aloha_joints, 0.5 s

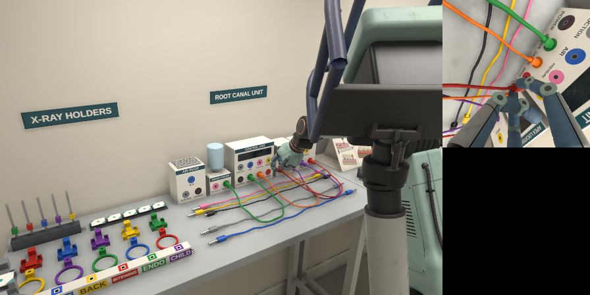R joints 12 2 95 17 35 -22, 602 -87 71, 59 0 -81, 81 1 59, 20, tips 0 28 102, 12 1 145, -13 1 145. Torso joints 20. Base. Camera -197 583 553, 83 -44 -36, -47 -88 -2
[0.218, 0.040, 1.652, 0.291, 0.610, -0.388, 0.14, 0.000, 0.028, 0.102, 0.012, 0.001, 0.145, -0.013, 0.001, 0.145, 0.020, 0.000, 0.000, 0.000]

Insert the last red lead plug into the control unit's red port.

[0.193, 0.069, 1.691, 0.300, 0.497, -0.378, 0.03, 0.000, 0.028, 0.102, -0.006, -0.003, 0.135, 0.005, -0.001, 0.136, 0.020, 0.000, 0.000, 0.000]
